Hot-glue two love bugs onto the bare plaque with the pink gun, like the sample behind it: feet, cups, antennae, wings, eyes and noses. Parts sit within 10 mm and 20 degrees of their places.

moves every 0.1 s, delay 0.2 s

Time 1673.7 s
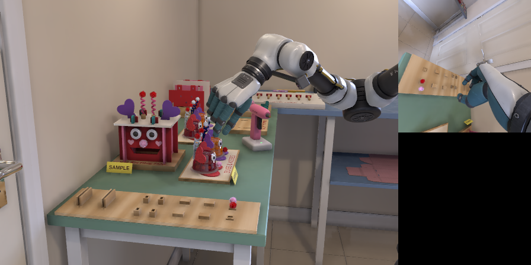C516 R513565481462591514445489417014t515526625i515567625m506544575r490540566l478539560e608557530

hold
hold
hold
hold
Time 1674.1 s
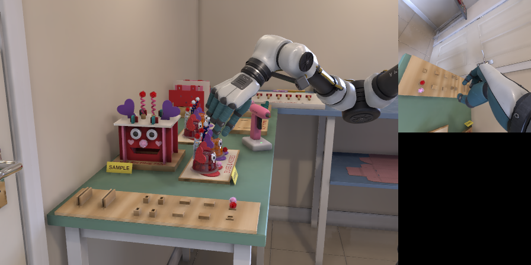C516 R513566482462592513445489417014t515526625i515567625m506544575r490540566l478539560e607557528

hold
hold
hold
hold
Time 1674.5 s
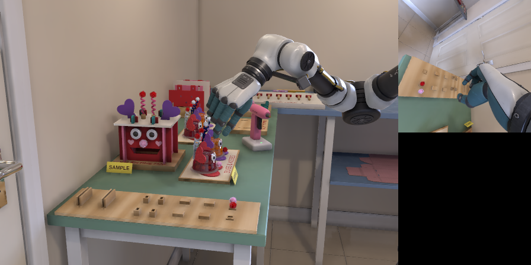C516 R513565481462591513445489417014t515526625i515567625m506544575r490540566l478539560e607558527

hold
R501504498497507498500
R502509499493513496500
R503513499491517494500
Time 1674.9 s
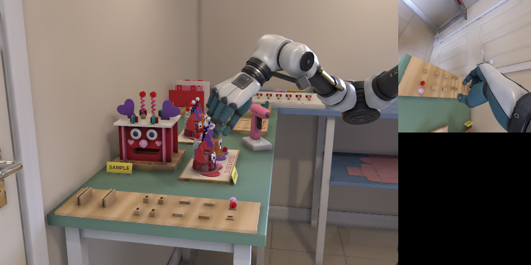C516 R513566481463592513443488419014t515526625i515567625m506544575r490540566l478539560e607558527

R504512500490517494500
R504512499491517495500
R503512499491516495500
R503513499491517494500
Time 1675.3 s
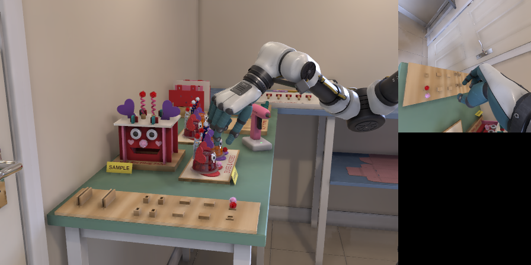C516 R515571481472596509426484435014t515526625i515567625m506544575r490540566l478539560e610563524

R503515500490519493500
R505518500488523492500
R506521500486526492500
R506520500486525492500
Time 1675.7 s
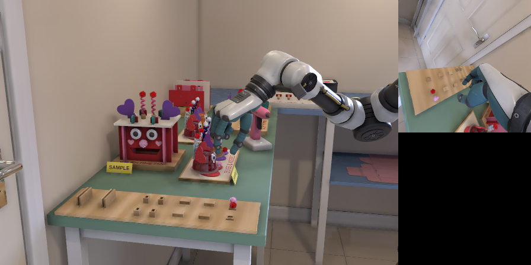C516 R516576481481598502413484454014t515526625i515567625m506544575r490540566l478539560e611567521

R505518501488523492500
R504515501489521493500
R504515500490520493500
R504515500490518494500
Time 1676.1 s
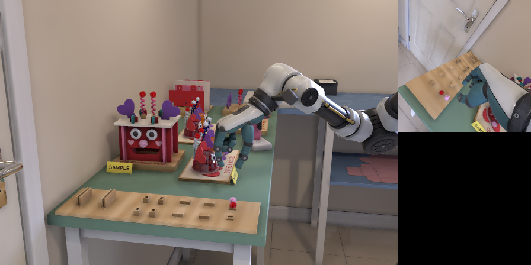C516 R519585481491599488401490490014t515526625i515567625m506544575r490540566l478539560e615575513

R504513500491516494500
R503511500493514495500
R503508499494511496500
R502505499497507498500
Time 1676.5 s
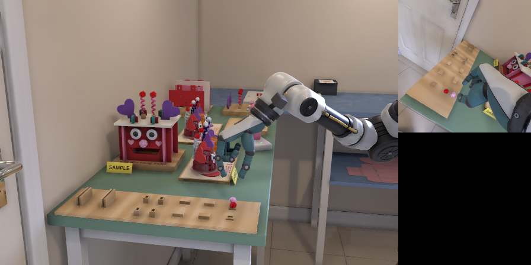C516 R520590481494597478401497511014t515526625i515567625m506544575r490540566l478539560e617577510

hold
R500499499
R500498499500500500500
hold
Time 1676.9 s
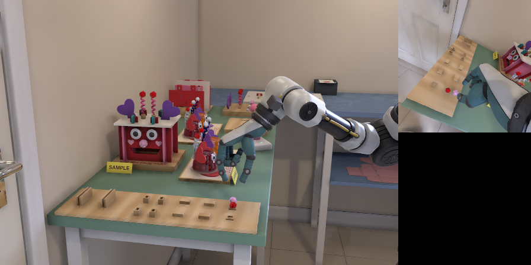C516 R521592481495597475402500519014t515526625i515567625m506544575r490540566l478539560e618579508

hold
R500508497
R501518495
R501526494
R501526494
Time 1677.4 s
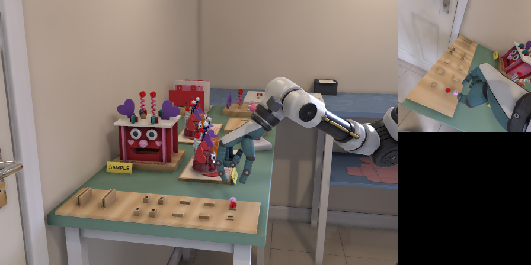C516 R520595481495597475402500519014t515526625i515567625m506544575r490540566l478539560e619581505

R500521495
R500514496
R500506498
R500502499
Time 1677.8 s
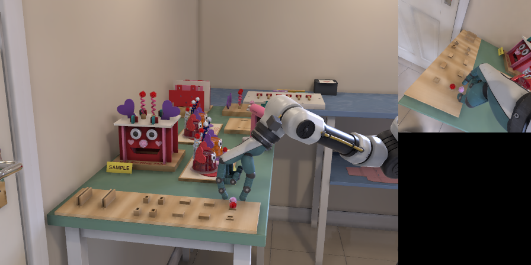C516 R521603479495597475402500519014t515526625i515567625m506544575r490540566l478539560e622584500

hold
hold
Rt500505500i500497500
Rt500506500i500495500
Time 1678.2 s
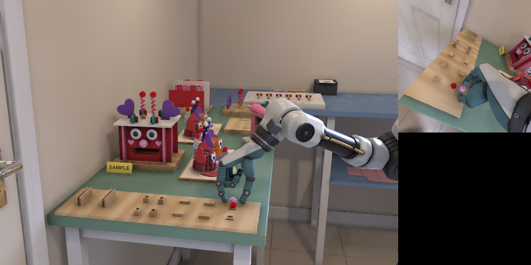C516 R521604479495597475402500519014t515526625i515567625m506544575r490540566l478539560e622585499

Rt500507500i500495500
Rt500506500i500495500
Rt500506500i501495500
Rt500506500i501495500
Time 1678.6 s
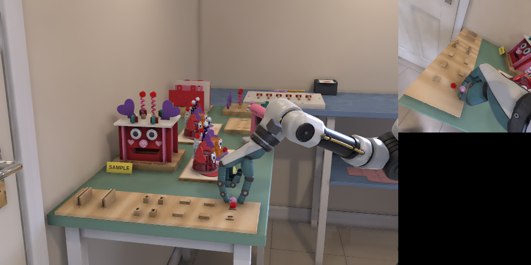C516 R521604479495597475402500519007t515531625i515562626m506544575r490540566l478539560e622585499

Rt500504499i501497499r500500499
Rt500507497i500494498m500500497r500500497l501500498
hold
R500495499t500509498i501493498m500500497r500500497l501500497
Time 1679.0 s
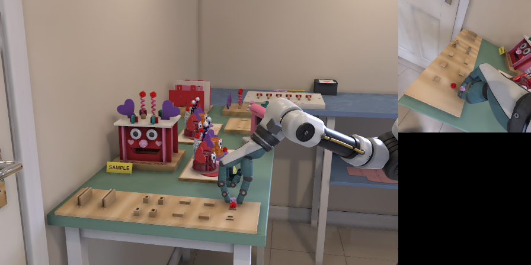C516 R521604479495597475402500519003t516534625i516560626m506544574r490541565l479539559e622585499

R500488499t500508498m500500497r500500497
R500484499i501493498m500500497l500500497
R500484499m500500497r499500497
R500489498
